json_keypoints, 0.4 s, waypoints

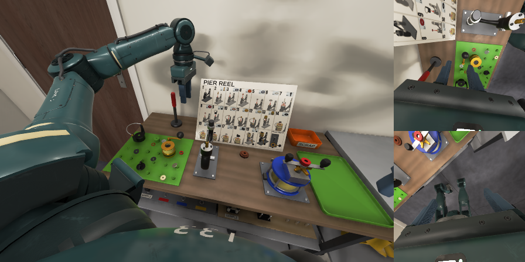R 317 -154 317, 0 0 -100, 0 -100 0, 110. L 464 381 241, 0 0 -100, -95 -30 0, 37. Base. Head 37 40. Camera 97 51 482, 61 46 -64, 60 -80 0
{"right": {"points": [317.1, -154.2, 436.9, 317.1, -89.1, 316.9, 317.0, -219.1, 316.8]}, "left": {"points": [463.6, 381.1, 361.4, 436.6, 372.2, 241.3, 491.3, 389.2, 241.4]}, "base": [0.0, 0.0, 0.000], "head": [0.646, 0.699]}

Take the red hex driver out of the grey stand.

{"right": {"points": [317.2, -154.0, 436.8, 317.1, -89.0, 316.9, 317.1, -219.0, 316.8]}, "left": {"points": [528.6, 515.2, 361.6, 501.6, 506.2, 241.6, 556.3, 523.3, 241.7]}, "head": [0.643, 0.700]}
